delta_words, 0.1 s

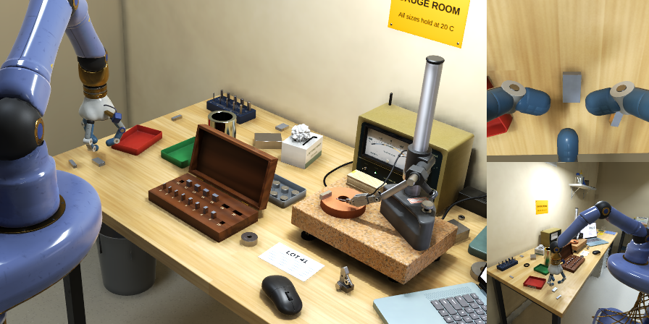R -354 888 1670, 0 100 0, -97 0 -24, 32, tips 0 -24 133, 21 12 133, -21 12 132. Base. Camera 942, 2 48 87, 100 -3 0

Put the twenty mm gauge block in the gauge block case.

R left 5 down 8 away 4 cw 1 open 1t500500500i500500500m500500500 B500500500
